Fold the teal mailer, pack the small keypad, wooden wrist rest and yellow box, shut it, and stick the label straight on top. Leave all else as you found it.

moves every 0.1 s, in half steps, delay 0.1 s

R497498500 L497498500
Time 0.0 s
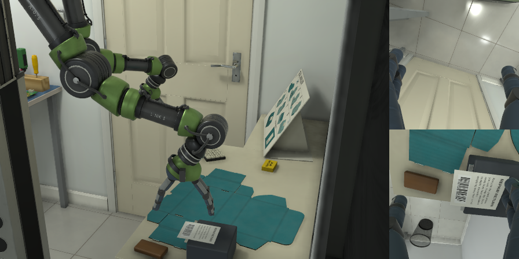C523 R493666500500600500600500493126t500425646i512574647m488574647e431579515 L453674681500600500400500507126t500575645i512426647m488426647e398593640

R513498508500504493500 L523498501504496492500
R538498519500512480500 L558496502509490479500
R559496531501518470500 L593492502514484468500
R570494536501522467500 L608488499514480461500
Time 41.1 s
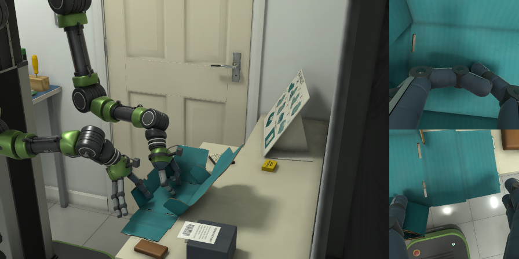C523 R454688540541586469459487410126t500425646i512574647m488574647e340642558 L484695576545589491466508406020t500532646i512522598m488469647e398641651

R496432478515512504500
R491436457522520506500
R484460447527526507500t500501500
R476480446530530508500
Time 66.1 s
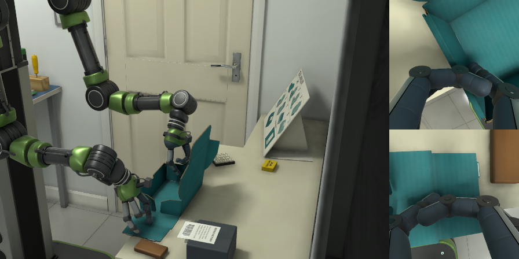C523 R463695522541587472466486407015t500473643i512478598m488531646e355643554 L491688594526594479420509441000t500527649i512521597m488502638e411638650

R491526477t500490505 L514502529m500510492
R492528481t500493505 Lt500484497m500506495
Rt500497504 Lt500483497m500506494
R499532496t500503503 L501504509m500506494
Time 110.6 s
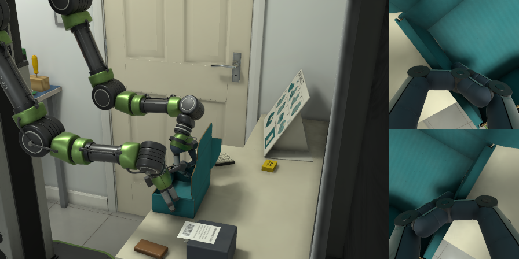C523 R484691542535593511531500405000t500493644i512480588m488511645e388635545 L496691590523595479417508445000t500504643i512518588m488486647e419636647

Ri500501509
L502498499
hold
hold
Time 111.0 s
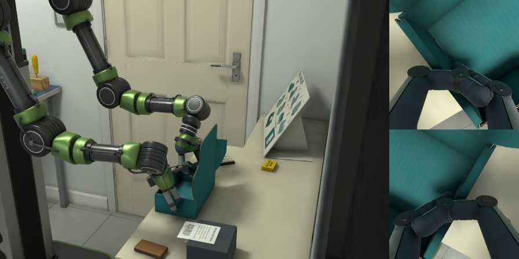C523 R486691541535593510528500404000t500493644i512479588m488511645e388634544 L499691589522595478415507448000t500504643i512518588m488486647e423634645

hold
Rt500506495i500500508m500502499
Rt500485500m500510499
Rt500488498i500501509m500509498
Rt500488497i500502510m500509497
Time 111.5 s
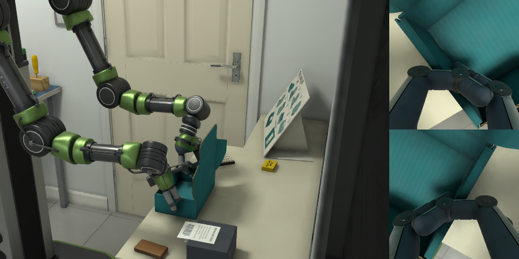C523 R486691541536593510528500404000t500490643i512479590m488514645e388634544 L499691589522595478415507448000t500504643i512518588m488486647e423634645

Rt500482500i500503511m500513500
Rt500486502i500503511m500512502
Rt500491503i500504511
Ri500504512
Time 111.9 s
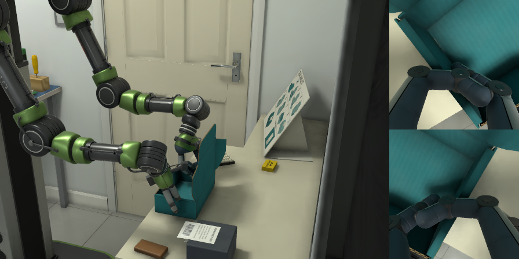C523 R486690542536593510528500404016t500470643i512478596m488528644e388634545 L499691589522595478415508448000t500504643i512518588m488486647e423634645

Ri500505511m500501501
Ri500505509
Ri500505506
Ri500506504
Ri500506502
Ri500505502
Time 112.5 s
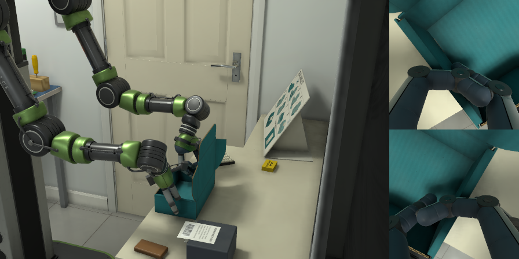C523 R486690542536593510528499404020t500468644i512478597m488531646e388634545 L499691589522595478415508448000t500504643i512518588m488486647e423634645

Ri500504504 Lt500514502i500504504m500487500
Ri500502506 Lt500517502i500505502m500489499
Ri500501508 Lt500516501i500505502
Ri500500508 Lt500518501i500504503m500486500
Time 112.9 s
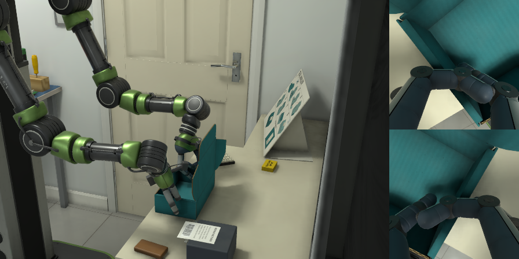C523 R486690542536593510528499404021t500468644i512479595m488531646e388634545 L499691589522595478415507448000t500516644i512522591m488478647e423634645

Ri500500507 Lt500520500i500501507m500492501
Ri500500507 Lt500515501i500499507m500496501
Li500496509m500501501
Ri500502505 L500502500t500502500i500493509
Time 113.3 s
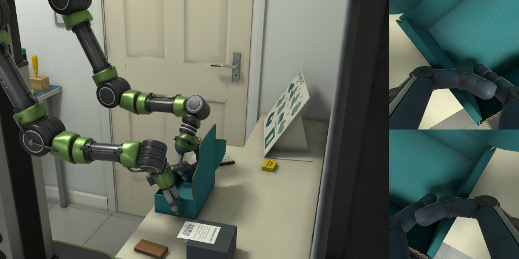C523 R486690542536593510528499404019t500468644i512477598m488531646e388634545 L499691589521595478415507448022t500536645i512524596m488469647e423634645

Ri500504503 Li500492508
R497508500i500505502 Li500492506
Ri500506501 Li500493504
Ri500506502 L502504503500500500500i500496503
Ri500506504 Li500499503
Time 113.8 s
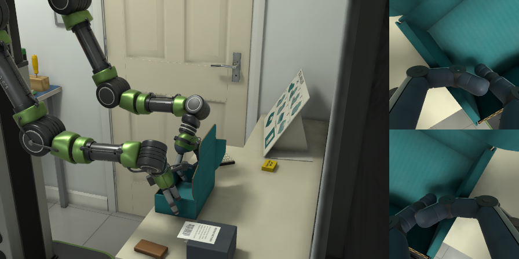C523 R486690542536593510528500404020t500468644i512479595m488531646e388634545 L499690589522595478415507449025t500536645i512519598m488471648e423634645

Ri500504507 Li500502503
R498500497i500502510 L501498504i500505502
R498474497i500501508 L500470507i500506501
R496444495i500499507 L499436513i500506500
R492420496497502502500i500497504 L499412516500492500500i500502498
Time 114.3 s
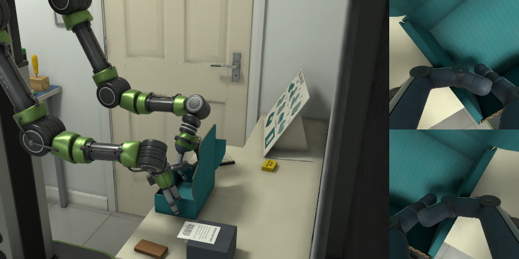C523 R486689542536593510528499404021t500468644i512480600m488531646e388634545 L499689589522595478415507449023t500536645i512523599m488471648e423634645

R483410497492504506500t500499501i500497498 L493408517503482500500i500498498m500499499
R473418497485508511500t500498501i500499495 L487422519506472501500t500499501i500496499
R468430496481510514500t500497501m500500501 L484436519506468501500
R476456498i500500497 L487462512504476502500i500498500
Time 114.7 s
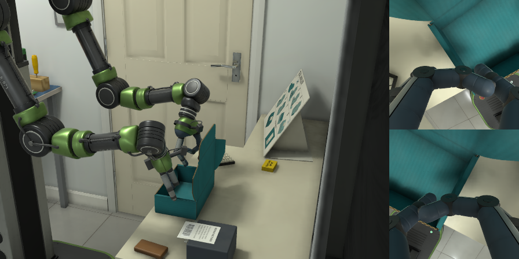C523 R484676541533594505526496403021t500467645i512478600m488531646e388635545 L499675592523595481419508442022t500536645i512524597m488470647e421635646

R486478498 L492480506m500499500
R494494499498502504500
hold
hold
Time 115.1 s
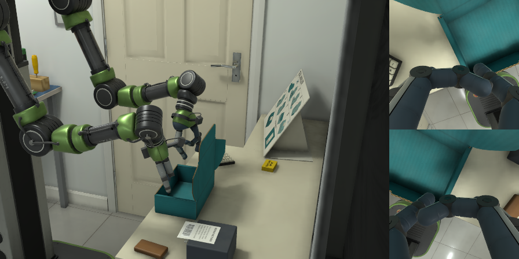C523 R481670540529596498523492403023t500465645i512478598m488531647e387635546 L497670594524596485426508434023t500535646i512522597m488469647e420635647

hold
Rt500496500i500538543m500506500 L512504516500486500500t500503500i500462544m500493500
Ri500551547m500507500 L523510532500472503500t500511500i500436550m500485500
L533514545499460506500t500519500i500436539m500478500
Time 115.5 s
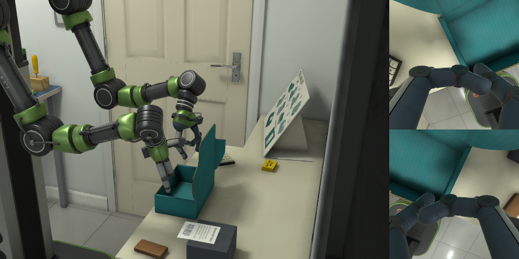C523 R481670540528596498523492403026t500464645i512481608m488532647e388635546 L498670594524596486427508432025t500536646i512519608m488468647e420635647

Ri500532511 L535516549497456507500t500519500i500455512m500480500
Ri500519504 L532514548497456507500i500471500m500487499
L529514548496456505500i500483499
L525514546496458505500
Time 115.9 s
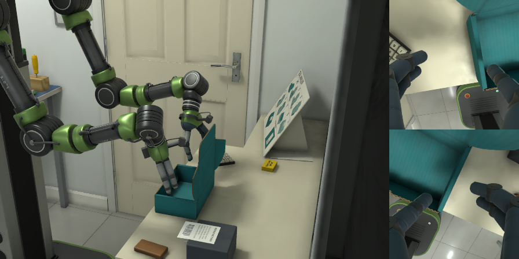C523 R481670540528596498523492403057t500461645i512531645m488538647e388635546 L504673602523597491445505417090t500556646i512453647m488446647e420636649

L524516544496458505500
L530518545498456504500
L537520548501456504500
L542520551501456504500
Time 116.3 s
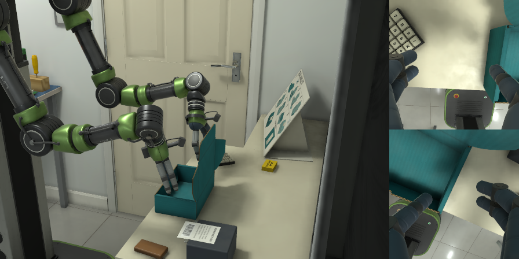C523 R481670540528596498523492403060t500461645i512537646m488538647e388635546 L509676610522597494468502405097t500558646i512444647m488443646e420636652

L541518554501458504500
L541516557500456503500
L539514558500456503500
L537514562500456503500
